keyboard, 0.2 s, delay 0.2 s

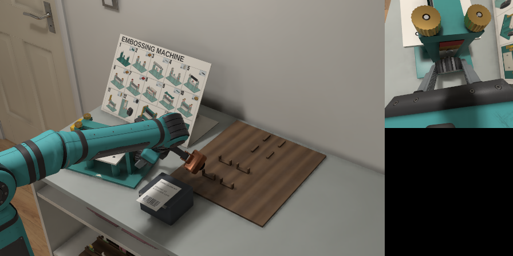R -189 1048 1321, -46 77 44, 40 -26 88, 54. Base. Camera 1117, -2 58 81, 100 3 0

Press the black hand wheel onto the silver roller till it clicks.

> x10
